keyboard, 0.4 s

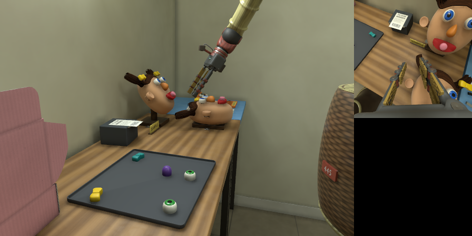R 78 180 1112, -55 83 -9, -19 -1 98, 40. Camera 360, 0 26 97, 100 0 0

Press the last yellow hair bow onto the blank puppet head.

> a31 f5 s105 q16 l1
